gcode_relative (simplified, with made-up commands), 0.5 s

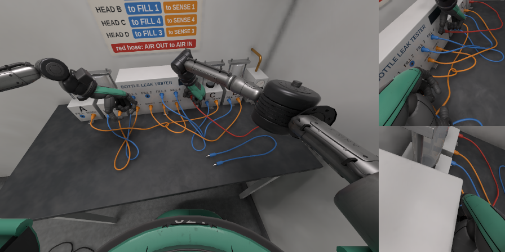R 619 -10 930, 23 32 -92, 0 -94 -33, 14, tips 17 27 106, 17 67 107, 7 43 73, -10 41 64, -21 39 58. L 434 229 997, -30 -19 -93, -84 52 17, 14, tips 17 -27 106, 17 -67 107, 7 -44 74, -10 -40 66, -21 -39 60. Base. Head 0 47. Camera 109 1 1350, 63 0 -78, 0 -100 0

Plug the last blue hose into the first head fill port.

T1 G91 G1 X-35.1 Y-66.5 Z34.2 A-2.2 B-1.1 C2.8 S12.9
T1 M100 (middle) 0.0 -0.2 1.4
T1 M100 (ring) 0.0 0.0 1.0
T1 M100 (little) 0.0 0.4 1.1
T2 G91 G1 X-21.4 Y-96.9 Z-27.6 A-2.6 B-1.8 C-38.4 S14.0
